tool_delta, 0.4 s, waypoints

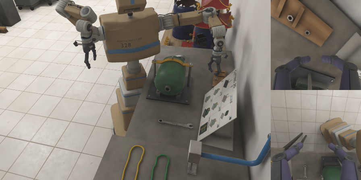R -307 732 1119, -1 100 3, 25 -3 97, 69, tips 0 -44 146, 0 43 147. L 504 967 1260, -4 99 -15, 32 -13 -94, 25, tips 0 21 130, 0 -21 131. Base. Camera 1066, -4 65 76, 100 6 0

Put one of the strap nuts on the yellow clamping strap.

R500500500500500500501t500500500i500500500 L589441531509511431500t500500500i500500500
